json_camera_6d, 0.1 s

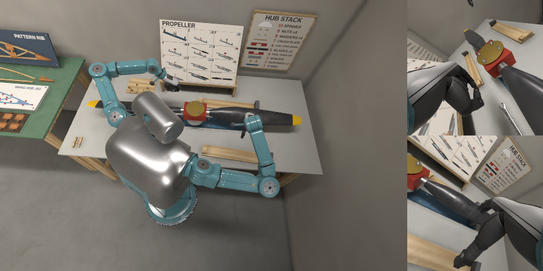R 230 -50 1067, -4 47 88, 31 -83 46, 96, tips 15 -22 118, 21 115 118, 4 117 120. L -196 -291 1264, -4 47 88, -100 -2 -3, 4, tips 18 -34 106, 18 -59 108, 7 -45 63. Base. Camera 1199, 4 -47 -88
{"right": {"position": [0.230, -0.050, 1.067], "rotation": [-0.949, -0.296, 0.113, 0.313, -0.831, 0.460], "gripper": 0.096, "thumb": [0.015, -0.022, 0.118], "index": [0.021, 0.115, 0.118], "middle": [0.004, 0.117, 0.120]}, "left": {"position": [-0.196, -0.291, 1.264], "rotation": [-0.005, 0.883, -0.468, -0.999, -0.023, -0.033], "gripper": 0.004, "thumb": [0.018, -0.034, 0.106], "index": [0.018, -0.059, 0.108], "middle": [0.007, -0.045, 0.063]}, "base": [0.000, 0.000, 0.000]}

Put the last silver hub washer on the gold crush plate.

{"right": {"position": [0.230, -0.050, 1.067], "rotation": [-0.949, -0.296, 0.111, 0.313, -0.831, 0.459], "gripper": 0.096, "thumb": [0.015, -0.023, 0.118], "index": [0.021, 0.115, 0.118], "middle": [0.004, 0.117, 0.120]}, "left": {"position": [-0.160, -0.251, 1.249], "rotation": [-0.238, 0.854, -0.463, -0.971, -0.228, 0.078], "gripper": 0.000, "thumb": [0.018, -0.039, 0.103], "index": [0.019, -0.055, 0.105], "middle": [0.007, -0.044, 0.064]}, "base": [0.000, 0.000, 0.000]}
